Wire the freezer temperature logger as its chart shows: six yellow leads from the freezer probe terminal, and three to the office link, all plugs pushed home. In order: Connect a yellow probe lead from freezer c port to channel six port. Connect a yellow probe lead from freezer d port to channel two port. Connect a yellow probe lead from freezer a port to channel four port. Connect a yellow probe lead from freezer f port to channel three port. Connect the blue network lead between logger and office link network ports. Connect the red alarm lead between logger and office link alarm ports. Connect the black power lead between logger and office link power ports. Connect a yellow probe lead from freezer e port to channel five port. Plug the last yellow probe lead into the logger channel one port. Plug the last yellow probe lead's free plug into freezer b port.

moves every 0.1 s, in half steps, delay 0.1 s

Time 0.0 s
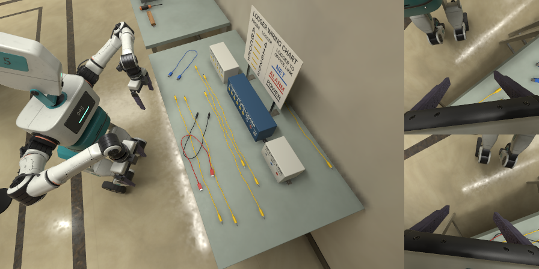C562 R410712324500600500521500598128e344656290 L404719430500600500521500598129e380664501

hold
R500496500 L500496500
R500486500e500486500 L500486500e500486500
R500470500e500470500 L500470500e500470500
R500458500e500460500 L500458500e500460500
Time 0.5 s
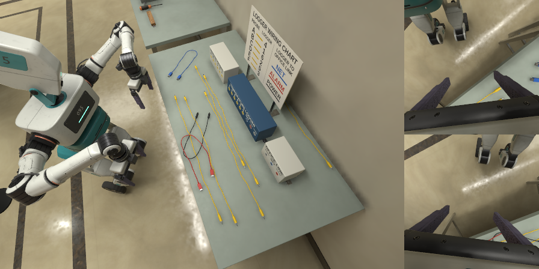C562 R411710324500600500522500598128e344655290 L404717430500600500521500598129e380662501

R500450500e500456503 L500450500e499456498
R500452500e500458503 L500454500e499458498
R498460501e500462500 L500460500e500462500
R500462500e500462500 L500462500e500462500
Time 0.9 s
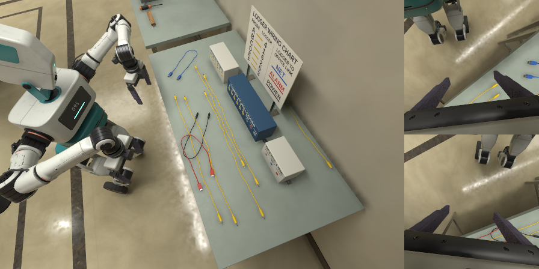C562 R410699324500600500522500598128e344646291 L404706430500600500521500598129e379653500

R500464500e500462500 L500464500e500462500
R500464500e500462500 L500464500e500462500
R500464500e502462499 L500464500e500462500
R500462500e502462499 L500462500e500460500
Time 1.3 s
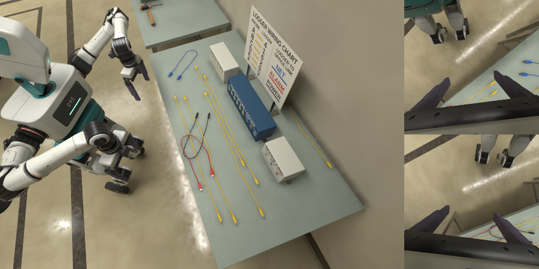C562 R410692324500600500522500598128e344637291 L404699430500600500521500598129e379645500

R500460500e500460500 L500460500e500460500
R500460500e500460500 L500460500e500462500
R500464500e500462500 L500464500e500462500
R500476500e500466497 L500474500e501466502
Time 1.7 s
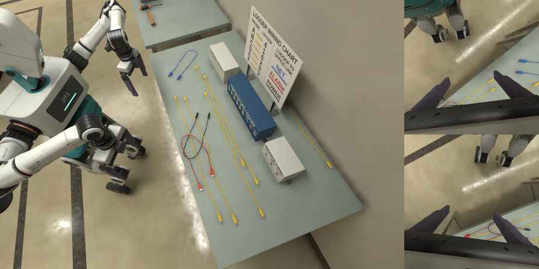C562 R410682324500600500522500598128e344629291 L404689430500600500521500598129e379636500

R500490500e500480497 Le501480502
R500498500
hold
hold
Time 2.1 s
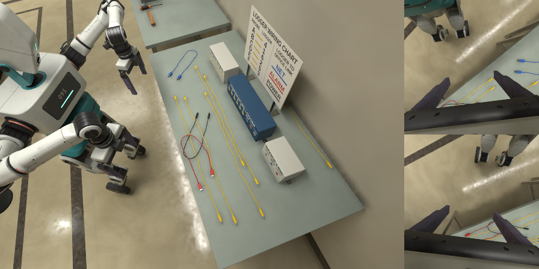C562 R410681324500600500521500598128e344624290 L404687430500600500521500598129e380632501

hold
R496502498500512500460 L501500504500488500460
R491506491501526502460 L501504509500474503460
R484512484502546503460 L504508517501454504460
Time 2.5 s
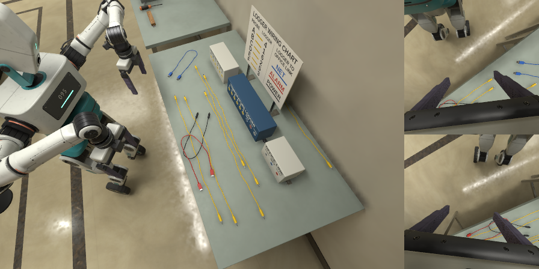C562 R410681323500600500528500596128e344624290 L404687431500600500515500599129e379632501

R478516479502566506500 L507512524500434507500
R473520475505576507460e475500479 L508516529499424506460
R473522475506580505460e469500473 L508516529497420507460e481506525
R472520474506582505460e465504471 L505514528497418507460e478506528
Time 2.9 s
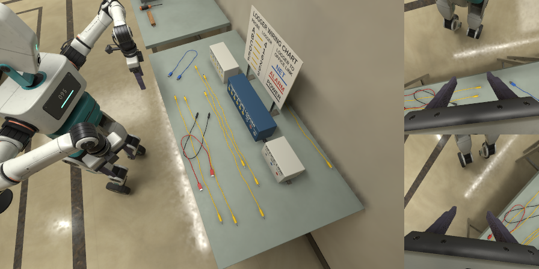C562 R405685319497600504570500571088e340625286 L406691436496600498466500594089e378634504

R472520474506582505460e462506471 L508514529496418505460e478512531
R473520475507582503460e455508468 L508516529496418505460e474518533
R473520475507582503472e452510467 L508516529493418505470e471518535
R472522474508582501500e447512467 L506516530494418502500
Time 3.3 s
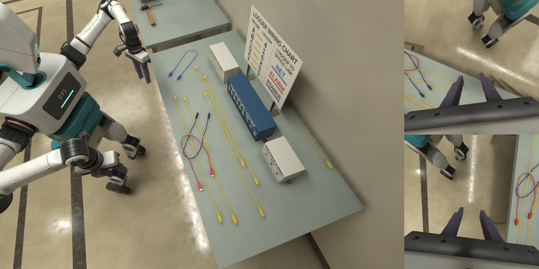C562 R399689313499599510599500516048e331626279 L407694443494599491417500556049e373636511

R472522474507582500500e445524463 L506516530494418502500
R472520474506582498500e443534462 L508514529494420502500
R473520475506582498500e443534464 L508514529493420500500
R473520475508582497500e442540467 L506516530493418500500
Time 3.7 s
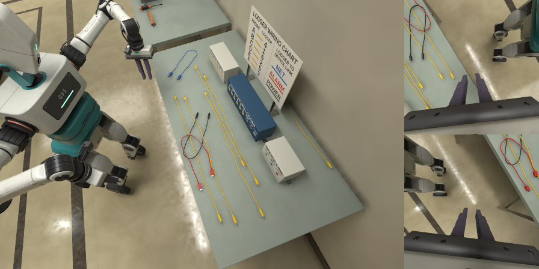C562 R392694307507599514590500456024e319631271 L409697449500599484400500498025e365641518

R473520475507582495500e443542472 L508516529493418497500
R473520475504582495500 L508516529495418496500
R472522474504582495500e450542481 L508516529495418496500
R472522474504582495500e455542485 L506516530495418496500
